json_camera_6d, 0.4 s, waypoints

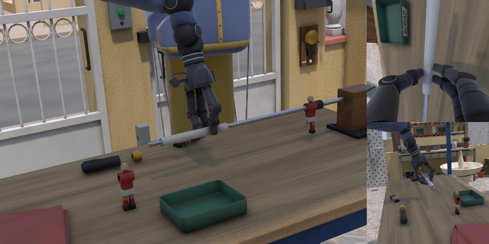R 71 16 1394, 23 97 -1, -40 10 91, 17, tips 0 -20 176, 15 20 178, -15 19 178. Camera 1378, -7 -95 -31
{"arm": {"position": [0.071, 0.016, 1.394], "rotation": [-0.886, 0.204, -0.416, -0.403, 0.102, 0.910], "gripper": 0.017, "thumb": [0.000, -0.020, 0.176], "index": [0.015, 0.020, 0.178], "middle": [-0.015, 0.019, 0.178]}}

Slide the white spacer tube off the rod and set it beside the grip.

{"arm": {"position": [-0.062, 0.047, 1.333], "rotation": [-0.886, 0.205, -0.416, -0.400, 0.115, 0.909], "gripper": 0.002, "thumb": [0.000, -0.005, 0.170], "index": [0.015, 0.007, 0.173], "middle": [-0.015, 0.006, 0.173]}}
